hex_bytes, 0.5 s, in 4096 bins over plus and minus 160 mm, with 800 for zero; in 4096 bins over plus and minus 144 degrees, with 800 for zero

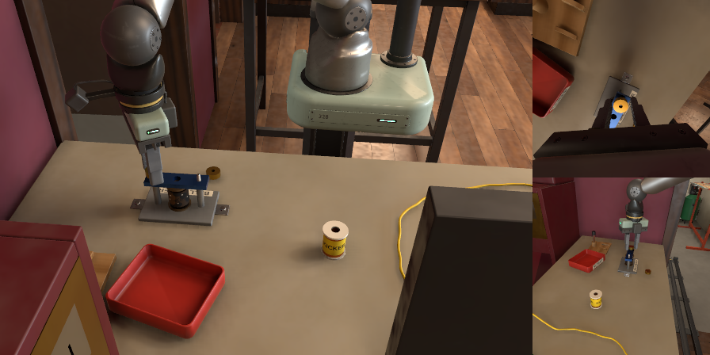R -176 522 663, 0 100 0, -41 0 91, 32. Camera 601, 0 63 78, 100 -1 0

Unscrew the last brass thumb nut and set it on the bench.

7F7802808800800B8EB53
